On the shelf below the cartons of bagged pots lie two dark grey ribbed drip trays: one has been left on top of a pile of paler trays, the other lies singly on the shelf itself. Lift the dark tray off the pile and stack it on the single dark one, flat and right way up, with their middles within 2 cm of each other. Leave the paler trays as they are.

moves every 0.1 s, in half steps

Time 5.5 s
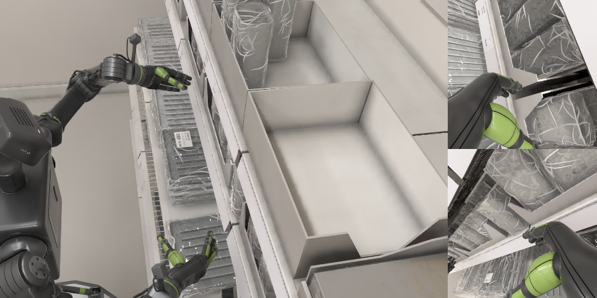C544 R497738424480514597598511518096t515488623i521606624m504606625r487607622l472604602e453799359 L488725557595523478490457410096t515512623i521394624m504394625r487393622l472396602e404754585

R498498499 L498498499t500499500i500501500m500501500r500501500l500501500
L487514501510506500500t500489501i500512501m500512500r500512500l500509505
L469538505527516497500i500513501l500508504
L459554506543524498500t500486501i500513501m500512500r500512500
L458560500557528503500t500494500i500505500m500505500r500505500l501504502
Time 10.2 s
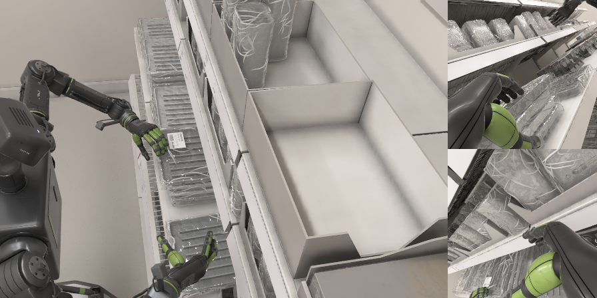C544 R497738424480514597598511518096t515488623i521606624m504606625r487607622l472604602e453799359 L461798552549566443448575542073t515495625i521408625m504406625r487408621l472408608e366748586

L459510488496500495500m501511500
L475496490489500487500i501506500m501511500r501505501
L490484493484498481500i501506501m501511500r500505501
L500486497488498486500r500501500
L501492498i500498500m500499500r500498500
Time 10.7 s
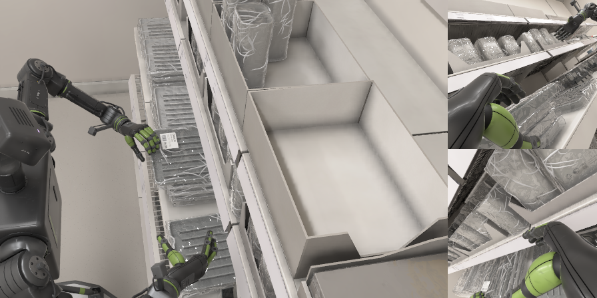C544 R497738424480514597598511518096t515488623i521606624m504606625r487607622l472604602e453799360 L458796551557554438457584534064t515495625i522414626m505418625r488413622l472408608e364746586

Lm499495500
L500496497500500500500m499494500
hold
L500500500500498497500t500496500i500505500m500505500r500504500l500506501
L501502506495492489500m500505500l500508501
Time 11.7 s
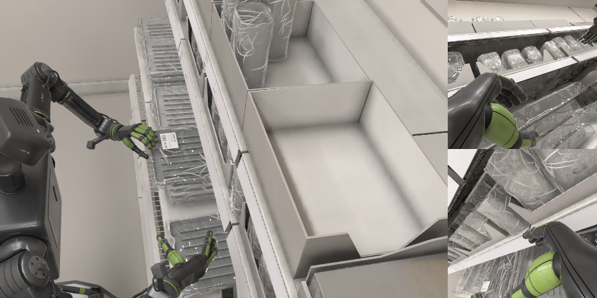C544 R497738424480514597598511518096t515488623i521606624m504606625r487607622l472604602e453799359 L458796556578533446472595517052t515488625i521421625m504421625r488419622l472420609e366750587

L503502517488480475500t500496500i500505500m500505500r500505500l500505500
L503504517488480475500t500496500i500505500m500505500r500505500l500505500
L501506516488480475500t500496500i500505500m500505500r499505500l500505500
L501506513489480477500t500495500i500505500m500505500r499506500l500505500
L502506511493484483500t500495500i500505500m500505500r500506500l500505500
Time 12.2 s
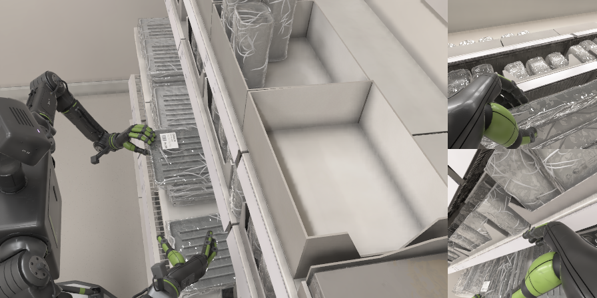C544 R497738424480514597598511518096t515488623i521606624m504606625r487607622l472604602e453799359 L459796562592506462495600502037t515481625i521429625m504429626r487427622l472429609e372759587

L501506508495488487500t500495500i500505500m500505500r500506500l500505500
Lt500495500i499500500m500501500r500506500l500505500
L500504500498498499500t500495500m500500499r500501499l500505500
Lt500495500l501500500
Lt500495500
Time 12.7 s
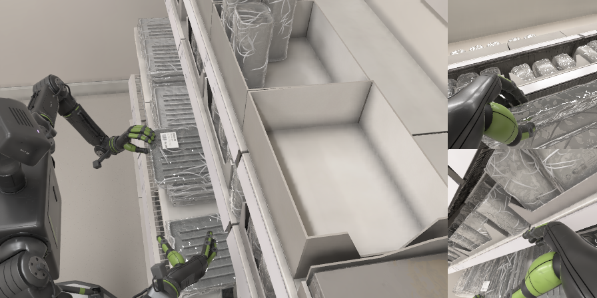C544 R497738424480514597598511518096t515488623i521606624m504606625r487607622l472604602e453799359 L459797563594500466500600501030t516474625i521429626m504429626r487430622l472431610e374763587

Lt499495500
Lt499495500r500501500
Lt500493498i500505499m500503499
Lt502478493i500513497m500507498r500503499
Lt504465484i500521494m500511496r501506499l500503499
Lt505462481i499523493m500513496r501507498
Lt505462481i499523492
Lm501513496
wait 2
L500494500501500496500
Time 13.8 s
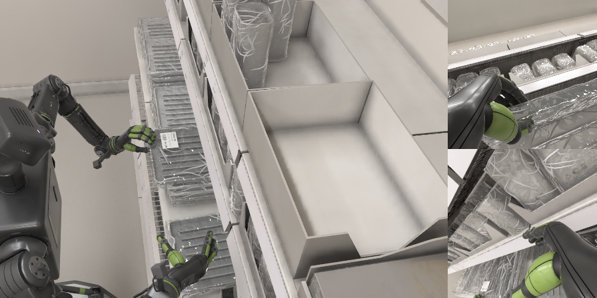C544 R497738424480514597598511518096t515488623i521606624m504606625r487607622l472604602e453799359 L459797563594501466500600501025t516469624i520430625m504429625r488430621l472430609e374763587

L500488500504500488500
L501478498508502481500
L500472497510502475500
L500464497511500471500
L501464498510500473500t500465483i500527491m500513495r500505499l501502500
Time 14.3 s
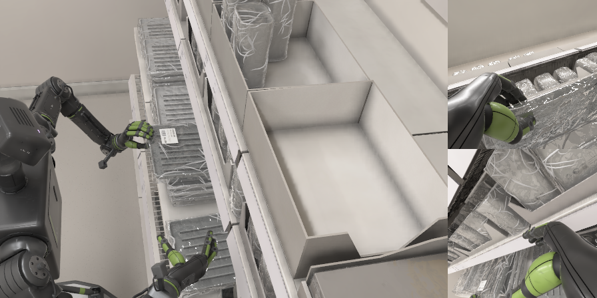C544 R497738424480514597598511518096t515488623i521606624m504606625r487607622l472604602e453799359 L459790563593486465519598510023t521466623i520426626m504429626r488432621l473433609e375765587

L501468498507500476500
L500476500505500482500t495468485i501530490m501514494r500504499l500501500
L500486500504500488500
Lt493469485i500531489r500504499l499501500
L500496497499502494500
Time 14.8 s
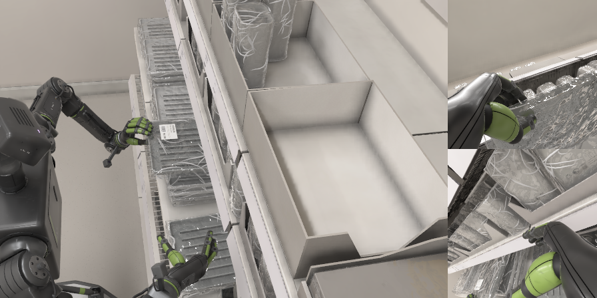C544 R497738424480514597598511518096t515488623i521606624m504606625r487607622l472604602e453799359 L459787563591479464528595514023t523466622i519426626m504430626r488433621l473434609e376765587

Lt492469485l500501500
L500496497499500494500t491469485r501504499l500501500
Lt490470486m501514494
L501496496
L503496485t489470486i503531489
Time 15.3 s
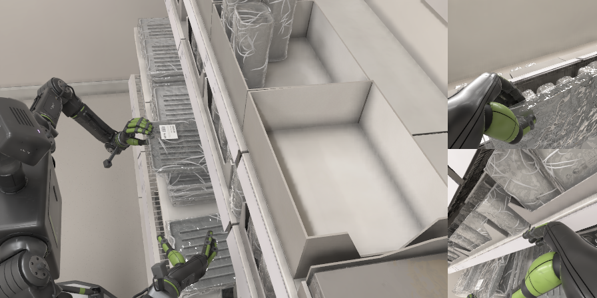C544 R497738424480514597598511518096t515488623i521606624m504606625r487607622l472604602e453799359 L459787563591478464528595513022t522465622i517426626m503430626r488434621l473435609e377765587

L505496469
L508496454500500493500t488470486
L510496441
L512496425t489467484i499529490l501502500
L514496412i499526491e521516498
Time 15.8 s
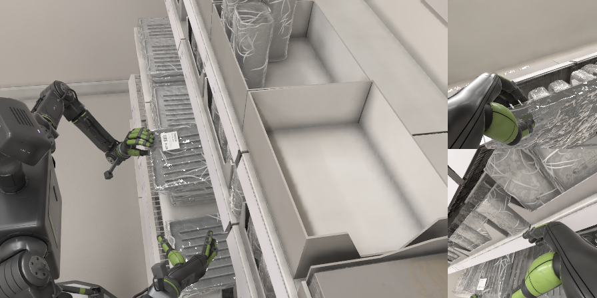C544 R497738424480514597598511518096t515488623i521606624m504606625r487607622l472604602e453799359 L462786549590477464529595513024t517469623i521429626m504431626r488432622l472433609e378768586

L515498403499502494500
L517498397500502493500
L516498394500502493500
L517498397
L517498397
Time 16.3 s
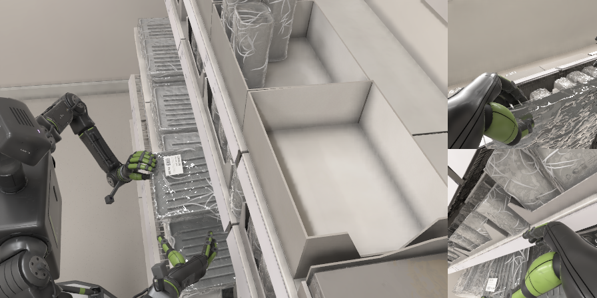C544 R497738424480514597598511518096t515488623i521606624m504606625r487607622l472604602e453799359 L467787522590476463530594513024t517469623i520429626m504430626r488432622l472433609e387778583

L518500395499500494500e548556473
L518502395t493465484l503503499e555556468
L517502397500502493500e553560459
L516502401e551556455
L513504409499502494500e548552453
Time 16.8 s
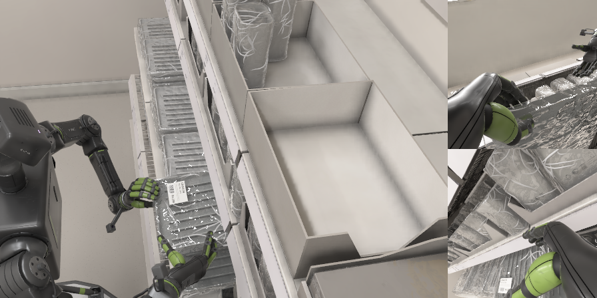C544 R497738424480514597598511518096t515488623i521606624m504606625r487607622l472604602e453799359 L472788491589475463532594513024t517469623i520429626m504431626r488432622l473432609e400794574

L510506424l502502500
L508508437499500494500
L507506456
L505506469
L502502484
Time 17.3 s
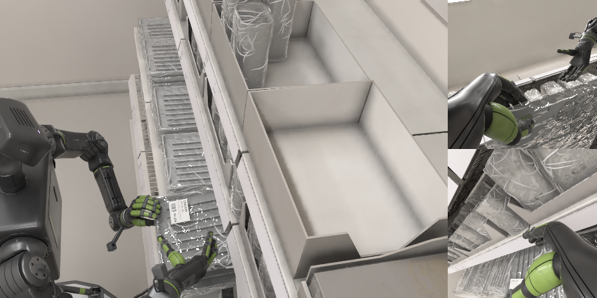C544 R497738423480514597598511518096t515488623i521606624m504606625r487607622l472604602e453799359 L475791478589474463532594512024t516469623i520429626m504430626r488432622l473432609e407803563

hold
hold
hold
hold
hold
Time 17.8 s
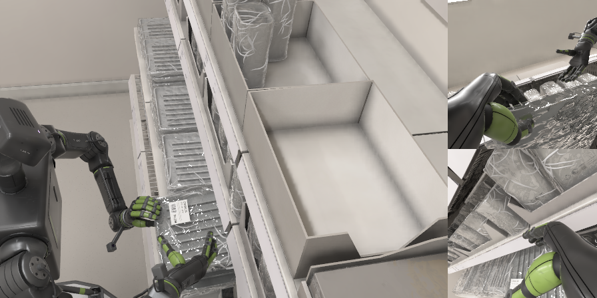C544 R497738424480514597598511518096t515488623i521606624m504606625r487607622l472604602e453799359 L475791478589474463532594512024t516469623i520429626m504430626r488432622l473432609e408804563

hold
L496494502
hold
hold
hold
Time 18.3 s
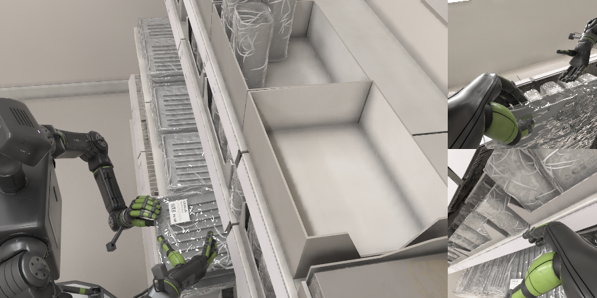C544 R497738424480514597598511518096t515488623i521606624m504606625r487607622l472604602e453799359 L474791478589474463532594512024t516469623i520429626m504430626r488432622l473432609e407803563

L498500499496498499500
L498502499493494503500
L498504499494492505500
L498504496494492505500t494466485
L498504496494492505500e497510490
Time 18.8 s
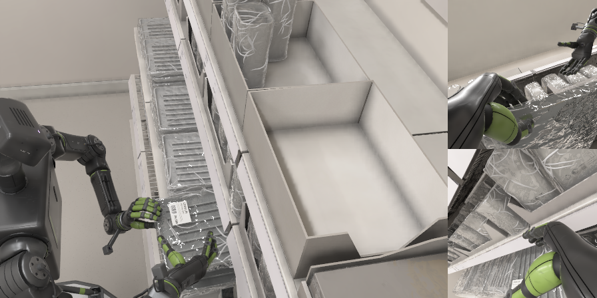C544 R497738424480514597598511518096t515488623i521606624m504606625r487607622l472604602e453799359 L475792477593480469524597509024t516469623i520429626m504430626r488432622l473432609e406806561

L500508497495494504500
L498526499496496499500
L497548500
L497560500500500497500
L500556500499500502500
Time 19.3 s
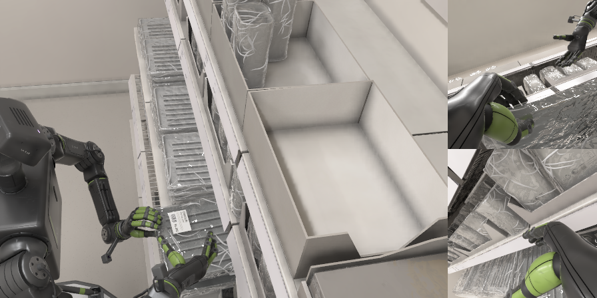C544 R497738424480514597598511518096t515488623i521606624m504606625r487607622l472604602e452799359 L475804477594482472520598508024t516469623i520429626m504431626r488432622l473432609e404810557

L498542499496502509500e497508493
L497526500494502515500e494502501
L498514503493502517500e491500506
L499508502493502517500e488498506
L499506502493502517500t496464484i501523492m501512495r500506498l501502499e490498507
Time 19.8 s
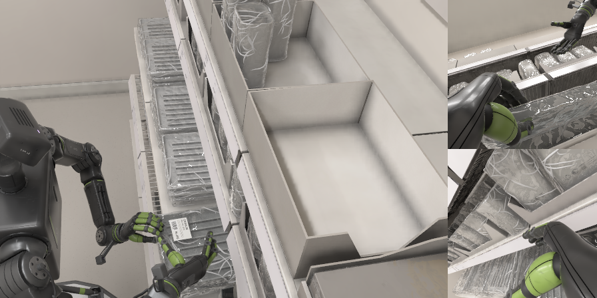C544 R497738424480514597598511518096t515488623i521606624m504606625r487607622l472604602e453799359 L475811477596497471503600501025t514472624i520432625m504432625r488432621l474432609e402811557

L499504502495502514500t497462483i500521493m501511496l500502499
L498504499499502509500
Lt499460482i499518494m500509496r500504499
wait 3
Lt501460482m501509497l499502500
hold
L502498501
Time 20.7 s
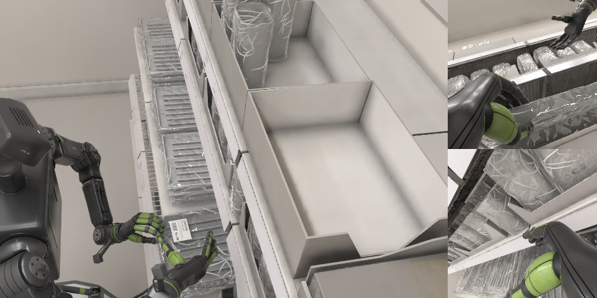C544 R497738423480514597598511518096t515488623i521606624m504606625r487607622l472604602e453799359 L475812477595502470498600499025t513472624i522433625m505432624r487432621l473433609e401811557

hold
L499498502
Lt502460482l499503500
L499500502500502503500t501469488i499514496m500507498r500503499l499502500
L502498501504508508500t500489497i500505499m500502499r500501500l500501500
L502496501506514512500t500501500i500499500m500499500r500499500l500498500
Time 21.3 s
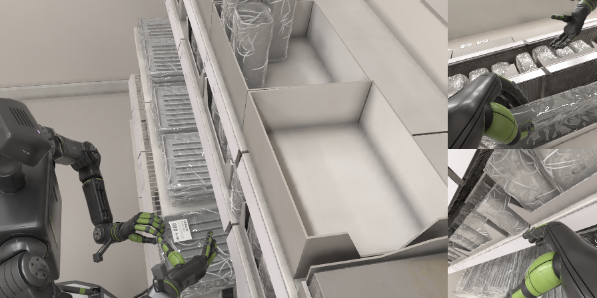C544 R497738423480514597598511518096t515488623i521606624m504606625r487607622l472604602e453799359 L475812477595503469496600500025t513473625i521433625m505432624r487432621l473433609e401810559

L502496501508516513500t499503500i500497500m500497500r500496500l500496500
L502498501508516513500t499504499i500494500m500494500r500494500l500494500
L498498496506514512500t500514499i500486500m500486501r500489501l500489500
L492498487506514512500t501512499i500490500m500491501
L484494474506512512500t502507500i500495500m500495501l500493500
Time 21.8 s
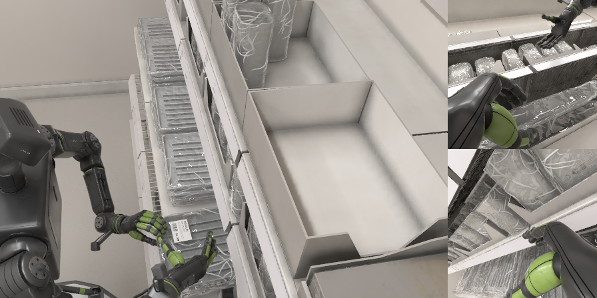C544 R497738424480514597598511518096t515488623i521606624m504606625r487607622l472604602e453799359 L475812475588518456484598508050t514485624i521421625m505420625r487422622l473422609e401804565

L478490462505512511500l499496500
L476486451503510510500m499501500
L480480449504508508500t500499500e512512484
L492470455e517512483
L506464467e520510482
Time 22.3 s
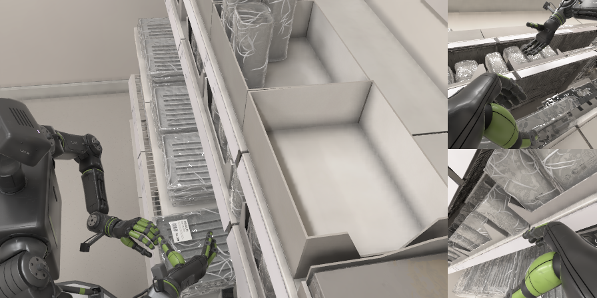C544 R497738423480514597598511518096t515488623i521606624m504606625r487607622l472604602e453799359 L470808463582526450478597514051t515486624i521421625m504421625r487420622l472418609e403807562

L523472485
L536484501
L540494509
L539498511
L534498511
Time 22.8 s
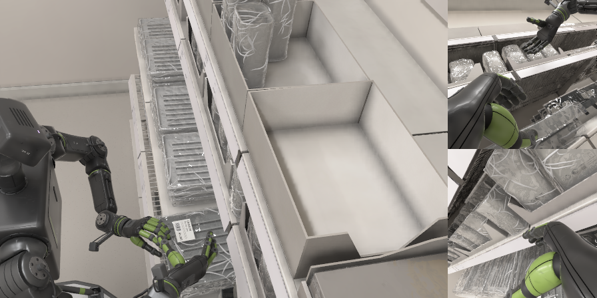C544 R497738423480514597598511518096t515488623i521606624m504606625r487607622l472604602e453799359 L479804462582526450478597514050t515486624i521421625m504421625r487420622l472418609e408806560

L526500508
L515500506t500499500
L509498504
hold
hold
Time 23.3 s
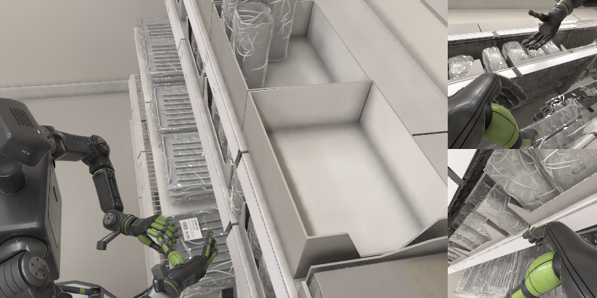C544 R497738423480514597598511518096t515488623i521606624m504606625r487607622l472604602e453799359 L483804463582526450478597514050t515486624i521421625m504421625r487420622l472418609e410805560

hold
L478488504500508500500t499513500i500488500m500488500r500488500l500489499
L455476508500518500500t500524500i500477500m500476500r500480500l500480495
L442466516500524500500t500525499i499478500m500475500r500478500l500481493
L441456522500526500500l500488494
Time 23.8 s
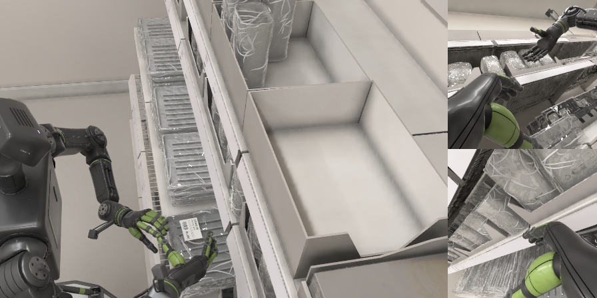C544 R497738423480514597598511518096t515488623i521606624m504606625r487607622l472604602e453799359 L473799465575526439480597517096t515509624i521398625m504397626r487399622l472399604e407800567

L447448526500528500500i500495499r500492499e484434554
L454448526500528500500r500496499e484430550
L464452523500524500500e484438540
L473460520500518500500i500499500e486452527
L485478511e491472516
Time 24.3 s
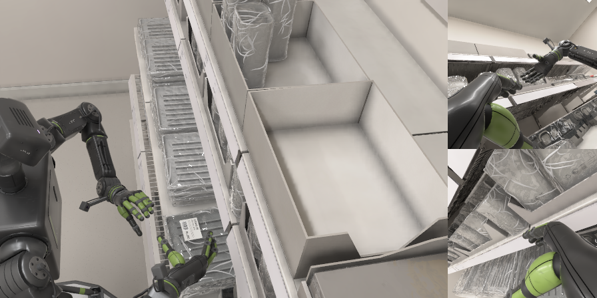C544 R497738424480514597598511518096t515488623i521606624m504606625r487607622l472604602e453799359 L462787470561526425484596521096t515512623i521395624m504394625r487394621l473397603e402784579

Le499490504
hold
hold
hold
hold
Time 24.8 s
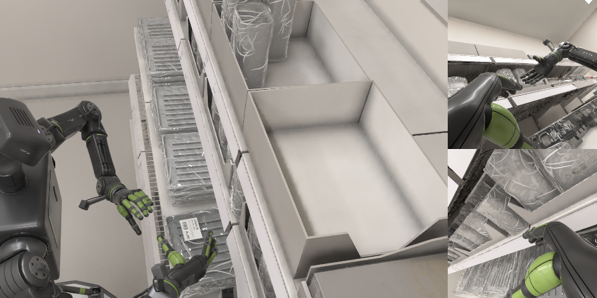C544 R497738424480514597598511518096t515488623i521606624m504606625r487607622l472604602e453799359 L462786470561526425484597520096t515512623i521396625m504394625r487394621l473397603e402783579

hold
hold
hold
hold
hold
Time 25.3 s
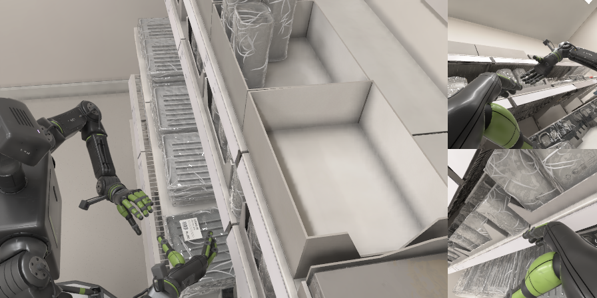C544 R497738424480514597598511518096t515488623i521606624m504606625r487607622l472604602e453799359 L462786470561526425484597520096t515512623i521396625m504394625r487394621l473397603e402783579

done
